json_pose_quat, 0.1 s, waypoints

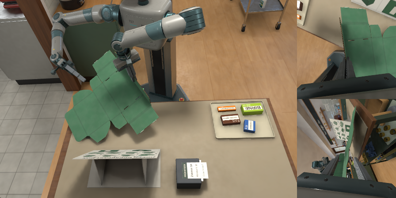R 509 -261 133, 30 95 -6, -34 5 -94, 60. L 480 115 221, -7 9 -99, 81 -57 -11, 2. Base. Camera 1229 645 1138, -54 -33 -77, -41 91 -10
{"right": {"position": [0.509, -0.261, 0.133], "rotation": [0.686, -0.688, 0.236, 0.015], "gripper": 0.060}, "left": {"position": [0.480, 0.115, 0.221], "rotation": [0.056, -0.886, -0.460, 0.012], "gripper": 0.002}, "base": [0.000, 0.000, 0.000]}

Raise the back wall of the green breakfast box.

{"right": {"position": [0.509, -0.259, 0.132], "rotation": [0.685, -0.689, 0.237, 0.013]}, "left": {"position": [0.477, 0.112, 0.219], "rotation": [0.052, -0.884, -0.464, 0.018], "gripper": 0.000}, "base": [0.000, 0.001, 0.001]}
